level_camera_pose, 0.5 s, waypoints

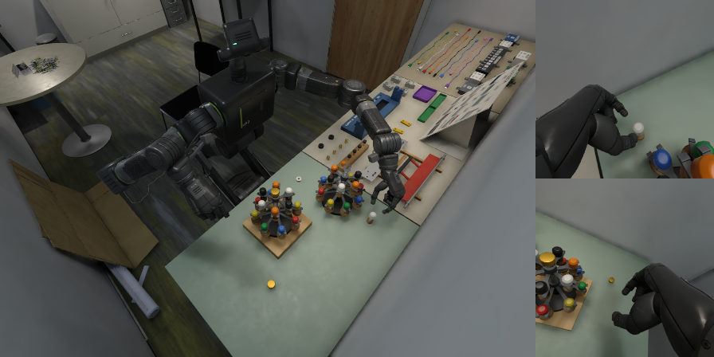R -171 635 379, 16 98 13, 60 1 -80, 19, tips 16 23 124, 15 71 125, 7 43 74, -10 40 66, -21 39 59. L 352 818 477, -34 90 -27, -62 0 79, 19, tips 15 -23 125, 15 -71 126, 6 -43 74, -10 -41 66, -21 -39 60. Base. Camera 913, -5 80 60, 100 6 0
R457659345516598513560501420019t500500500i500500500m500500500r500500500l500500500 L588704369466590473438500579019t500500500i500500500m500500500r500500500l500500500 B500500500

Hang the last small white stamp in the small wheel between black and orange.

Rm500500499 L585714367465590473438500579008t500492500i500509500
